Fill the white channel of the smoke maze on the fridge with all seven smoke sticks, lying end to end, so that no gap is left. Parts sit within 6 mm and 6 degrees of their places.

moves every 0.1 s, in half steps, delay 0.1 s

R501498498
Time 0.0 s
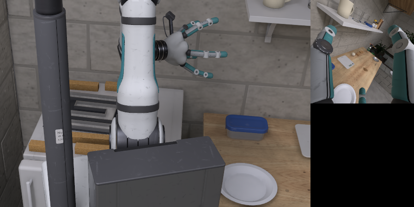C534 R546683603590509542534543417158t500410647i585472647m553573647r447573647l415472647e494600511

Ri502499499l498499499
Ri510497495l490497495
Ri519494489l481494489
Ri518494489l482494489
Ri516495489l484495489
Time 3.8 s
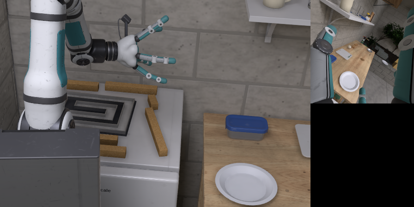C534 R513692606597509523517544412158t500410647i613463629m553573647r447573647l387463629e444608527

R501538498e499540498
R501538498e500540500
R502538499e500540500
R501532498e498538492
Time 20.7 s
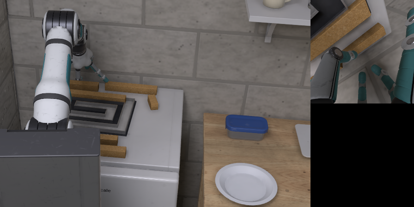C534 R436771709499589546509455589043t500470647i612464629m517524646r483524646l393465634e438668590

R480526510476500496500
R480532512479500498500
R483534515481500499500
R491536511487500499500
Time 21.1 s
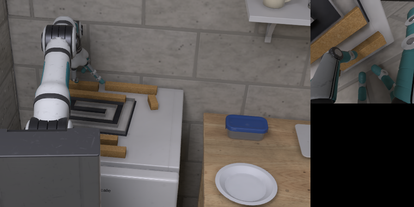C534 R432776711501595532508468594043t500470647i612464629m517524646r483524646l393465634e436683596

R495538505494500500500
R501528504
R502518499
R501508498
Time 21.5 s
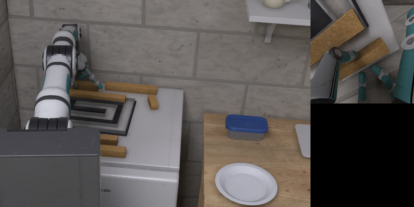C534 R429785713502597524508476597043t500470647i612464629m517524646r483524646l393465634e435700599

hold
hold
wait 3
R503498495
hold
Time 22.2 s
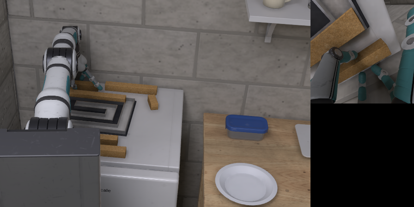C534 R429786713502597524508476597043t500470647i612464629m517524646r483524646l393465634e435701599

hold
Rt500501499l494498495
Rt500505499m498498500r501498500
R501496496t500508500m496495501r504495501
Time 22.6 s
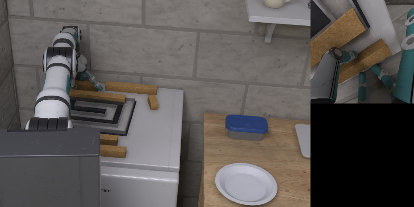C534 R430786713502597524508476597043t500470647i612464629m517524646r483524646l393465634e435701599

Rt500510500m494492500r506492500
Rt500510500m493491500r507491500
Rt500504498i500500501m498497498r501497498l499500499
Rt500509494i496501504m496493495r503493495l501501501
